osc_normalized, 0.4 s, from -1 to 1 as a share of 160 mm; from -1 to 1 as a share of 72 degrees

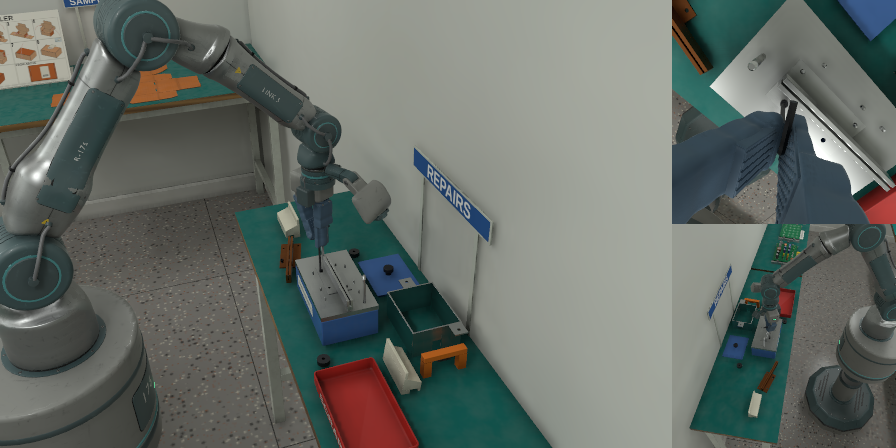R 523 216 164, -2 0 -100, 62 -79 -1, 3. Base. Camera 438 -901 898, 9 84 -53, 99 -13 -3

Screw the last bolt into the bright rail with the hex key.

[-0.029, 0.054, 0.200, -0.001, 0.000, 0.262, 1.00, 0.000, 0.000, 0.000]
